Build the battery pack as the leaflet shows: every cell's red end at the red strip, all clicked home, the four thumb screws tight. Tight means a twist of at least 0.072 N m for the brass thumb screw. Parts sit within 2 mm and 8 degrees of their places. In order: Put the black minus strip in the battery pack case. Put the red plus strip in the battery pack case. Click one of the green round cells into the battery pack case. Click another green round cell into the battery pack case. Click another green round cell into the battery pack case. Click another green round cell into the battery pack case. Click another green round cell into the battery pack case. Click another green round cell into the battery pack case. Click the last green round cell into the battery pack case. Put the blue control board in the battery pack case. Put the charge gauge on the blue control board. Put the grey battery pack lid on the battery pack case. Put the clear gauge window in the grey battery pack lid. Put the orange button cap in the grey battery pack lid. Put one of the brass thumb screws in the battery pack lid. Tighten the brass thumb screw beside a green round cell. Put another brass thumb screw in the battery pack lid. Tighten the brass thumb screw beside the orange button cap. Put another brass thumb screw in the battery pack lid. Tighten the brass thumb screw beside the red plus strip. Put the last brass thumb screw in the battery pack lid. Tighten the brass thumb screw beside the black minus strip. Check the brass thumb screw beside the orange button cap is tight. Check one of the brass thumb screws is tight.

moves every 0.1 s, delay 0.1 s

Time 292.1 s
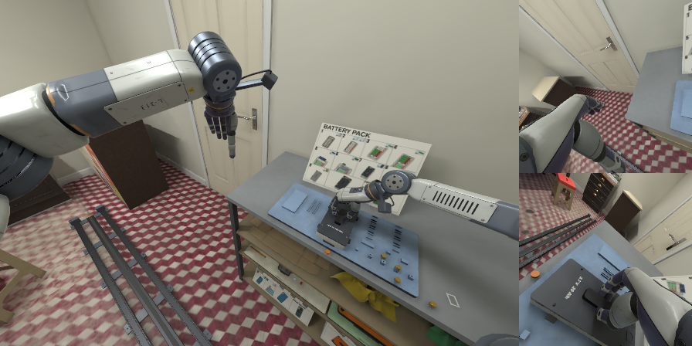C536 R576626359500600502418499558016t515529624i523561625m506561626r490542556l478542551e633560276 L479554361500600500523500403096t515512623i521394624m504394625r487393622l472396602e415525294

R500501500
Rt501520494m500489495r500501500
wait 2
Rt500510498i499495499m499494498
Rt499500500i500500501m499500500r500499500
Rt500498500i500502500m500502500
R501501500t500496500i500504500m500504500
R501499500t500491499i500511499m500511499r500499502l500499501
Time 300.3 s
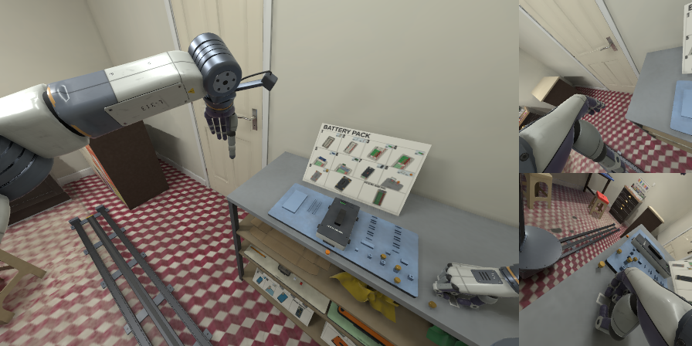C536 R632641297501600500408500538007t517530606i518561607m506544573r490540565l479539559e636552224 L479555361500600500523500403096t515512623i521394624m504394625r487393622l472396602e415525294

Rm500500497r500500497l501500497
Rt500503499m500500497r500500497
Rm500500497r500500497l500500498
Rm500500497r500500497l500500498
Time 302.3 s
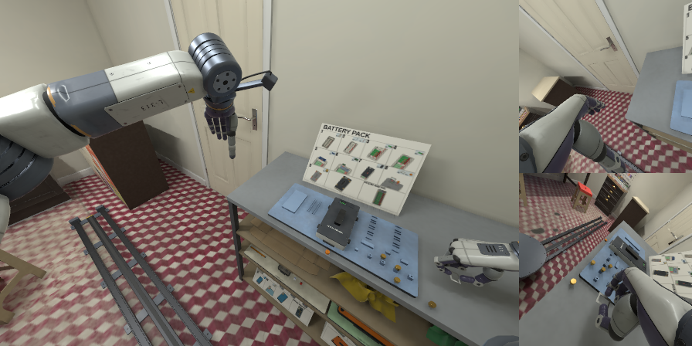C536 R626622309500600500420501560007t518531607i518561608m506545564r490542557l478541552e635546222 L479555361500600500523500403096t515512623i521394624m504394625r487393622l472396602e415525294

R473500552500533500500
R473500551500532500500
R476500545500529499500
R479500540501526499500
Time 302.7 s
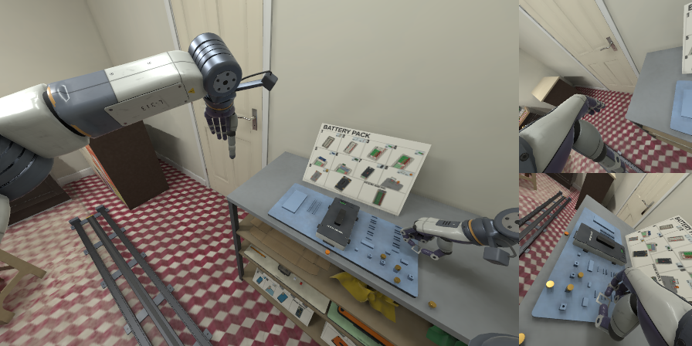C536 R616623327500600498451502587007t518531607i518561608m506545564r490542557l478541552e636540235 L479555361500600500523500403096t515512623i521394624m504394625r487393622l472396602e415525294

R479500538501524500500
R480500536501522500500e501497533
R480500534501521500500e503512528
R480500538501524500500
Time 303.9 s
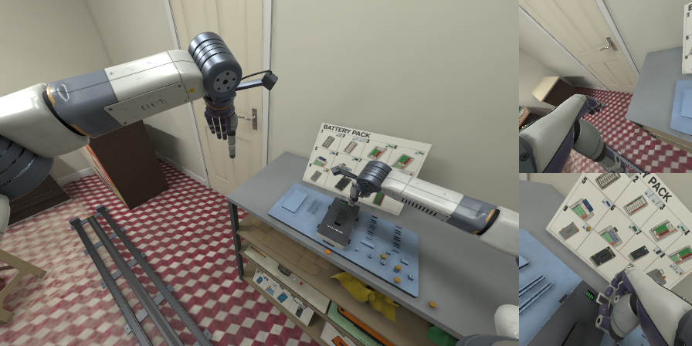C536 R589624377498600500555501584007t517531607i518562608m506545564r490542557l478541552e626572288 L479554361500600500523500403096t515512623i521394624m504394625r487393622l472396602e415525293

R495515509500507499500
R499510503
R500506500
hold
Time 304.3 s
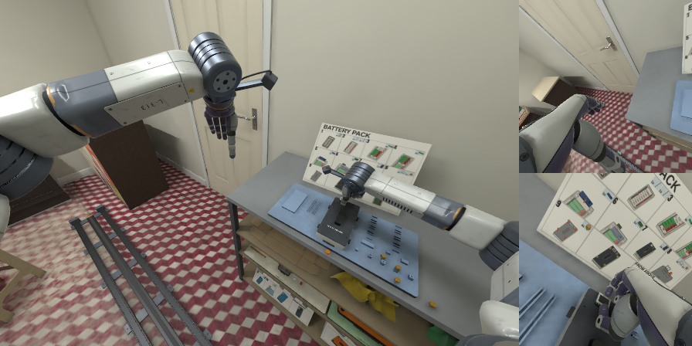C536 R588629380499600500560501580007t517531607i518562608m506545564r490542557l478541552e623576292 L479554361500600500523500403096t515512623i521394624m504394625r487393622l472396602e415525294

hold
hold
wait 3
R500501499
R499502499
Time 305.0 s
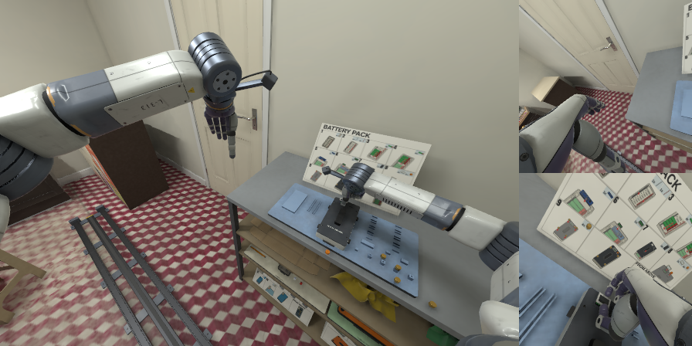C536 R588629380499600500560501580007t517531607i518562608m506545564r490542557l478541552e623576292 L479554361500600500523500403096t515512623i521394624m504394625r487393622l472396602e415525294

R499503498501500499500
R499504498502500499500
R499504498
R500503499
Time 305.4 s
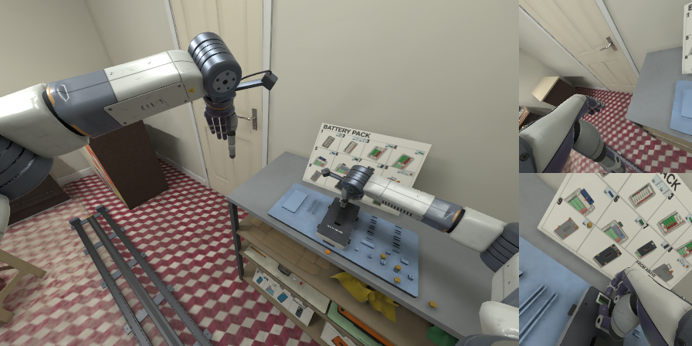C536 R588631379500600501560499580007t517531607i518562608m506545564r490542557l478541552e623576291 L479554361500600500523500403096t515512623i521394624m504394625r487393622l472396602e415525294

R500502500
hold
hold
hold
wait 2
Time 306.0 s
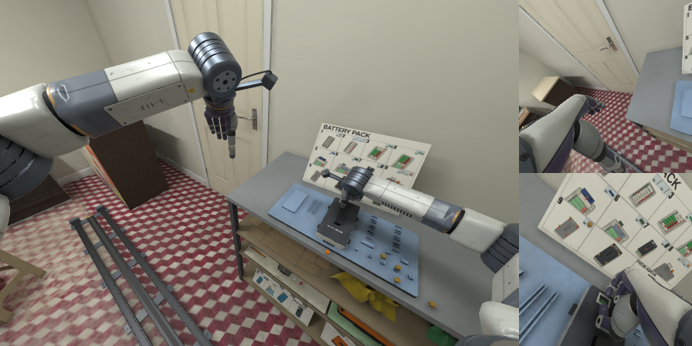C536 R588631379500600501560499580007t517531607i518562608m506545564r490542557l478541552e623576291 L479554361500600500523500403096t515512623i521394624m504394625r487393622l472396602e415525294

R500501500
hold
Rt500501499i501498499
Rt500501500i500499500
Rt500498500i500502500
R500500500t500495501i499505500
Rt500496500
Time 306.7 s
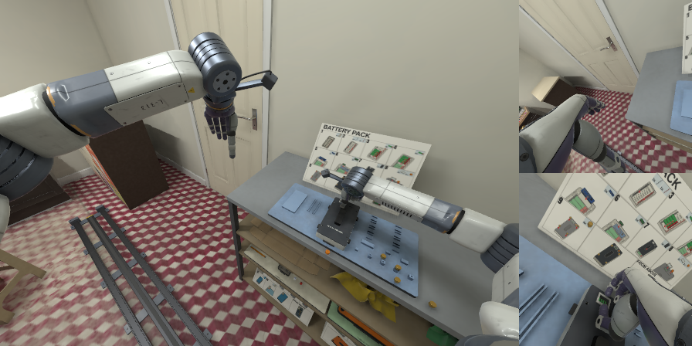C536 R588631379500600501560499580011t517528607i518565608m506545564r490542557l478541552e623576291 L479554361500600500523500403096t515512623i521394624m504394625r487393622l472396602e415525294

Rm500500501r500500501l500500501
Rm500499505r500498503l500499504
Rm500499507r500499506
Rm500499507r500499505l500500502
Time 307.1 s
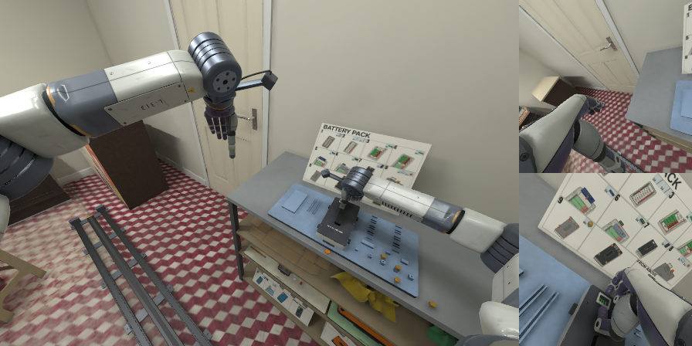C536 R588631379500600501560499580013t517527607i517567608m506544569r490540560l478540555e623576291 L479554361500600500523500403096t515512623i521394624m504394625r487393622l472396602e415525294

Rr500499503l500500502
Rm500500503r500500502
Rr500500502
Rr500500502l501499503
Rl501500502
hold
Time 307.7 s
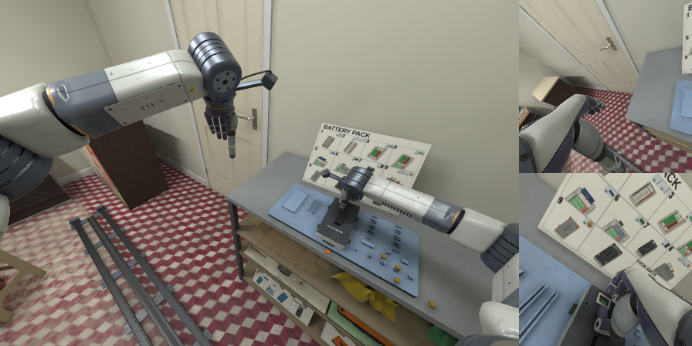C536 R588631379500600501560499580013t517527607i517567608m506543574r490540565l479540559e623576291 L479554361500600500523500403096t515512623i521394624m504394625r487393622l472396602e415525294

Rl500500501
R500499500
R500497500
R500494500
R500493499499500501500e502493500
R499494498497500503500
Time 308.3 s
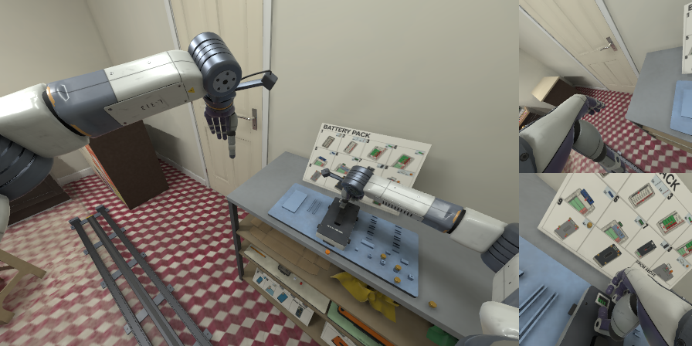C536 R588629379500600501560499580013t517527607i517567608m506543574r490540566l478539560e623575291 L479554361500600500523500403096t515512623i521394624m504394625r487393622l472396602e415525294

R498496497494500504500
R496499496492500505500
R495500495490500506500
R496501494490500507500
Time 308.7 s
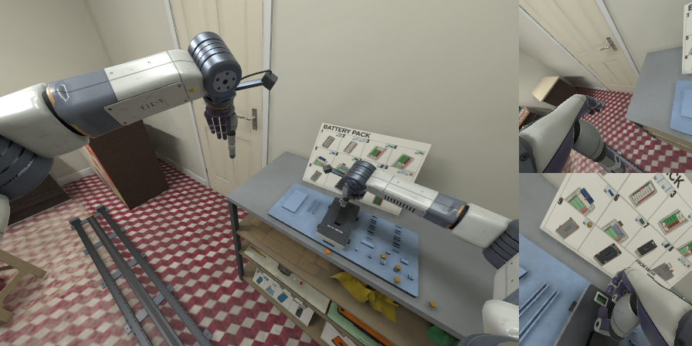C536 R586628377495600493559509580013t517527607i517567608m506543574r490540566l478539560e623574292 L479554361500600500523500403096t515512623i521394624m504394625r487393622l472396602e415525294

R496500495490500507500
R497501496493500505500
R498502498495500503500
R499504499
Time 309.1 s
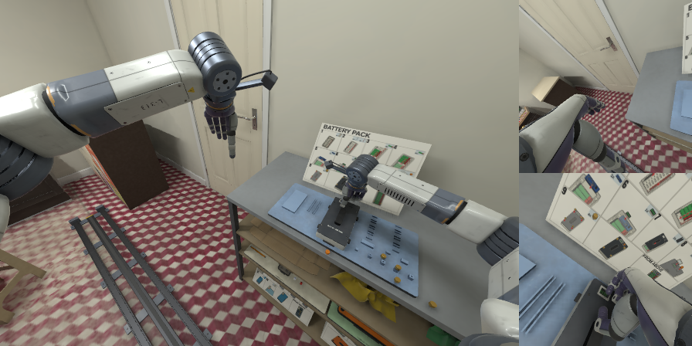C536 R585628375487597482558523578013t517527607i517567608m506543574r490540566l478539560e622574293 L479554361500600500523500403096t515512623i521394624m504394625r487393622l472396602e415525294

R500505500
R500505499
R500506499
hold
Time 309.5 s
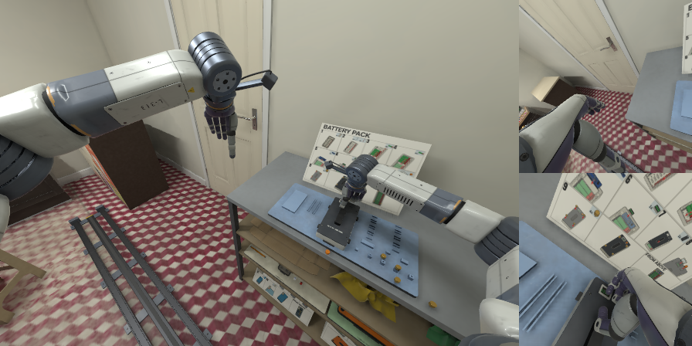C536 R585629375486597481558524578013t517527607i517566607m506543574r490540566l478539560e622575294 L479554361500600500523500403096t515512623i521394624m504394625r487393622l472396602e415525294

R500506500
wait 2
R499505499
Ri499502502
hold
Ri499503503
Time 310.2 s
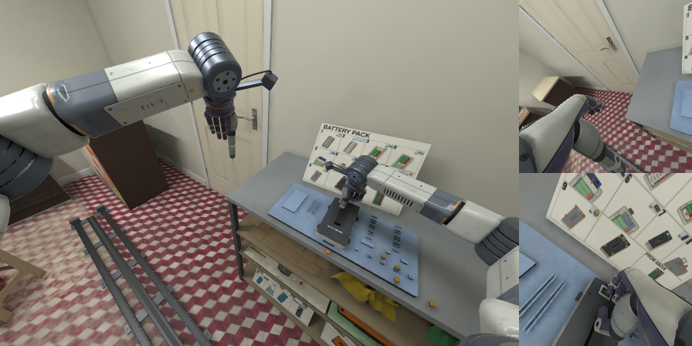C536 R585630375486597482558523578012t517527607i518566607m506543574r490540566l478539560e622575294 L479554361500600500523500403096t515512623i521394624m504394625r487393622l472396602e415525294

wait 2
R499504499i499503503
R499502499i499504503
R499500500
R500497500
R500494499500500500500
